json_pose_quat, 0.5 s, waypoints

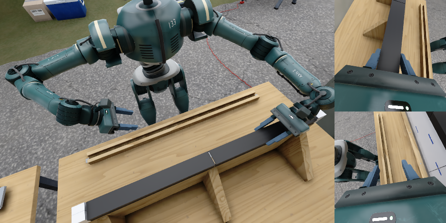R 357 -215 309, -1 74 -67, 100 0 -1, 62. L 591 225 251, 0 -76 -66, -100 0 -1, 52. Base. Camera 716 -162 803, -56 14 -82, 36 93 -8
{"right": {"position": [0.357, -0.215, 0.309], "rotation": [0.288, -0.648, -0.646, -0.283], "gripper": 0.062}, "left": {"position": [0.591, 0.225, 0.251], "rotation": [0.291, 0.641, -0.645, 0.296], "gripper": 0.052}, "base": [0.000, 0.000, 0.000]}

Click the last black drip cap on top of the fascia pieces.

{"left": {"position": [0.591, 0.226, 0.252], "rotation": [0.286, 0.642, -0.648, 0.294], "gripper": 0.074}}
